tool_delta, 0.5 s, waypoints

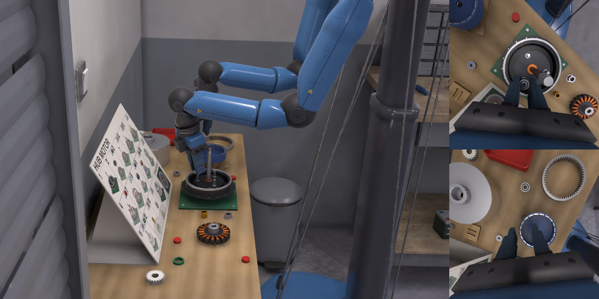R -55 715 1747, -13 97 22, 86 0 51, 32. L -53 743 1534, 21 97 13, 51 0 -86, 21. Base. Camera 838, 1 41 91, 100 -3 0

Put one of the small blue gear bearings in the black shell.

R500500500500500500500 L499500507500500500479 B500500500
